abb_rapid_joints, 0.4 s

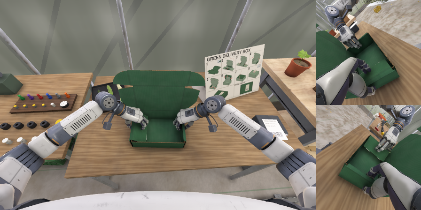R joints 29 40 -46 98 76 -66 -53, 460 -129 857, 2 1 -100, 5 100 1, 15, tips 15 32 125, 24 62 125, 7 62 125, -10 40 65, -22 39 60. L joints 32 38 -49 99 75 -68 -50, 458 110 869, 0 2 -100, -2 100 2, 46, tips 15 -17 125, 24 -76 125, 6 -80 125, -10 -40 66, -22 -39 60. Torso joints 787. Base. Head 0 53. Camera 122 1 1491, 61 0 -79, 0 -100 0
T_ROB_R: MoveAbsJ [28.7,39.7,-46.5,98.0,76.0,-65.8,-53.4], vmax, fine, tool0;
T_ROB_R: g_MoveTo 14.9;
T_ROB_R: Set_thumb [14.9,31.7,124.9];
T_ROB_R: Set_index [23.5,61.7,125.2];
T_ROB_R: Set_middle [6.6,61.6,125.1];
T_ROB_R: Set_ring [-9.6,39.7,65.4];
T_ROB_R: Set_little [-21.6,39.2,59.7];
T_ROB_L: MoveAbsJ [32.2,37.8,-49.4,98.9,74.7,-68.4,-49.9], vmax, fine, tool0;
T_ROB_L: g_MoveTo 45.6;
T_ROB_L: Set_thumb [14.6,-17.3,124.7];
T_ROB_L: Set_index [23.5,-76.1,125.3];
T_ROB_L: Set_middle [5.5,-79.6,125.3];
T_ROB_L: Set_ring [-9.9,-40.2,65.7];
T_ROB_L: Set_little [-21.6,-39.5,59.5];
Set_torso [787.5];
Set_base [0.0,0.0,0.0];
Set_head [0.0,52.6];

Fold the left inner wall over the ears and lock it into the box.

T_ROB_R: MoveAbsJ [28.3,39.1,-47.4,96.2,76.0,-66.4,-54.0], vmax, fine, tool0;
T_ROB_R: Set_thumb [15.0,32.0,124.5];
T_ROB_R: Set_index [23.5,61.5,125.2];
T_ROB_R: Set_middle [6.7,61.7,125.1];
T_ROB_R: Set_ring [-10.2,39.8,71.7];
T_ROB_R: Set_little [-21.2,39.3,59.1];
T_ROB_L: MoveAbsJ [32.5,37.6,-49.8,98.4,74.4,-69.0,-49.7], vmax, fine, tool0;
T_ROB_L: g_MoveTo 24.5;
T_ROB_L: Set_thumb [15.8,-26.3,123.3];
T_ROB_L: Set_index [23.5,-70.4,124.4];
T_ROB_L: Set_middle [6.3,-73.3,124.3];
T_ROB_L: Set_ring [-9.9,-40.8,63.3];
T_ROB_L: Set_little [-20.8,-39.5,57.1];
Set_torso [786.5];
Set_base [0.0,-0.1,0.0];
